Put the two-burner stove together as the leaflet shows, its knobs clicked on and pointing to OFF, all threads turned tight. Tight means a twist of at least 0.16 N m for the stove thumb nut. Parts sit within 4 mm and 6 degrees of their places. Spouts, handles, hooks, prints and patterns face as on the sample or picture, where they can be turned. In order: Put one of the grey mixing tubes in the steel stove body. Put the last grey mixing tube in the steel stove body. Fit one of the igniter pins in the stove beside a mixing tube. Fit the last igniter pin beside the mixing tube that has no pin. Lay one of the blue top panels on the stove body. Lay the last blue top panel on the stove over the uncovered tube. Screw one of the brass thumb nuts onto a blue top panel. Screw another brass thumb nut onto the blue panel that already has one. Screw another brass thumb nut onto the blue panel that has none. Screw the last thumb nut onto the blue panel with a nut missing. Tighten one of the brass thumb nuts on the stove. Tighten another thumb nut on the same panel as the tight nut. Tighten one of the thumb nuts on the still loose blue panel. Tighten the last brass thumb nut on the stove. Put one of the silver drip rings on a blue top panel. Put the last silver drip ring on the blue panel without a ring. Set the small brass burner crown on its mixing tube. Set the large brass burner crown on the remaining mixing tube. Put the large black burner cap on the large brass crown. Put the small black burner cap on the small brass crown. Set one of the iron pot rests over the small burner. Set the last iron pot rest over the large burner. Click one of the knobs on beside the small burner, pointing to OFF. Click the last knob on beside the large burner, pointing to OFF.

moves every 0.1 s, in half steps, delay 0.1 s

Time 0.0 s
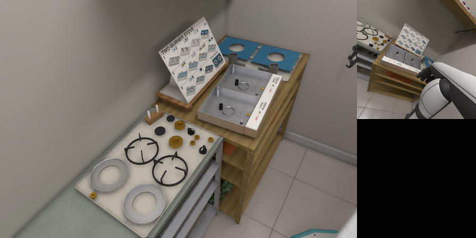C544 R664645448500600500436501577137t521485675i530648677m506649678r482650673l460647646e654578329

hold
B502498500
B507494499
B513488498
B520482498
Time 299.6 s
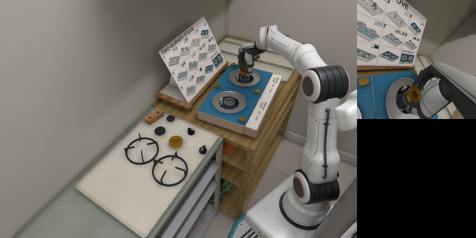C544 R571699540500600503482497598046t522533677i533600678m509599678r485561579l469559572e596620405

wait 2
R502506498
R502516500500500498500
R500524500
R500522500500500498500
R500516500
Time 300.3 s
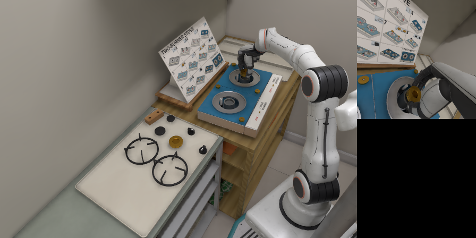C544 R571703541501600503482498598046t522533677i533600678m509599678r485561579l469559572e596621406

R500512498
R502510498
R502510498
hold
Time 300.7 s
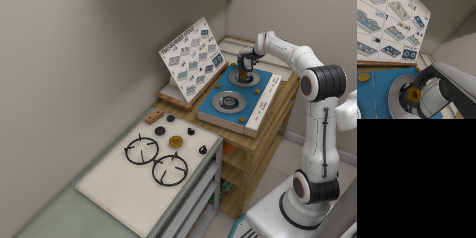C544 R571707541502600502482498598046t522533677i533600678m509599678r485561579l469559572e596621407

hold
hold
R500498498t500512498i500494499m500495499
Rt500504500i500498500m500498500
Rt500499500i500501500m500501500
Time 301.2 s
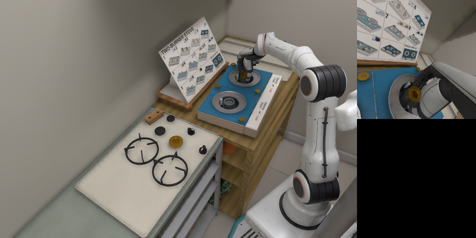C544 R571708541502600503482498598046t521533677i534600678m509599678r485561579l469559572e596621407

Rt500499500i499501500
Rt500498500i500502500m500502500
Rt500498500i500502500m500502500
Rt500494500i500506500m500506500r500499502l500499502
Rt500490500i500511500m500511500
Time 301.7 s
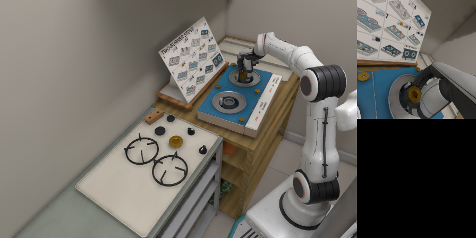C544 R571707541502600503482498598051t521530677i534602678m509602678r485561579l469559572e596621407

Ri500509500r500497508l501497507
Rr500498506l501498504
Rr501496506l501498507
Rr501498505l501499506
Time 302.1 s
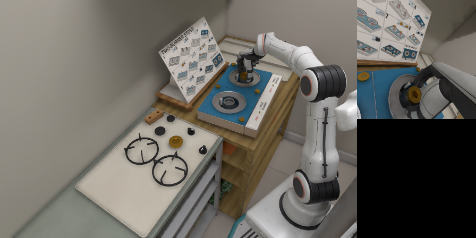C544 R571708541502600503482498598071t521521677i534612678m509612678r486558585l469557577e596621407

Rl501499506
Rr500500503l501500503
R502496498r499501502
R502482498r499501502
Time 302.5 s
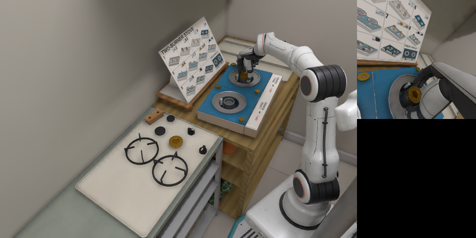C544 R571708541502600503482498598072t521520677i534613678m509613678r487556591l470555584e596621407

R498466494
R483454481
R465452462
R442464440
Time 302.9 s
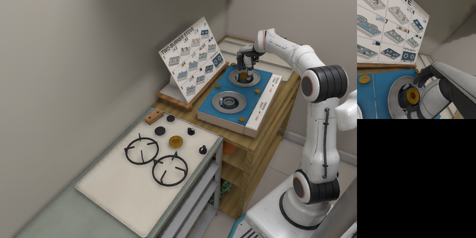C544 R570702539501600503482498598072t521520677i534613678m509613678r486557593l470556585e596620405

R425486423
R416500413
R416506411
R416510413
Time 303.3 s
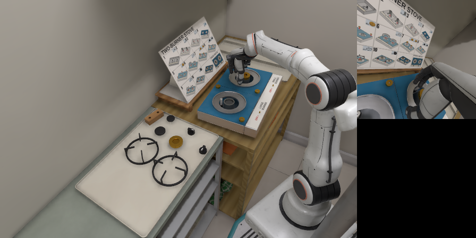C544 R557697527502600503482497598072t521520677i534613678m509613678r486557593l470556585e594616392

R418512415498500502500
R416512413
R416512415
R416512415
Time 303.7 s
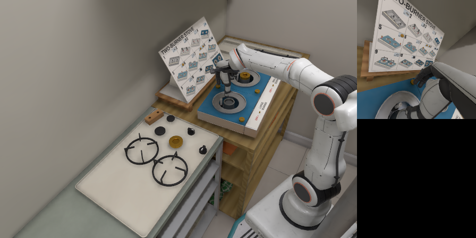C544 R536700505501600504482496598072t521520677i534613678m509613678r486557593l470556585e595614382

R418514415
R416514413
R416512415
R418512415
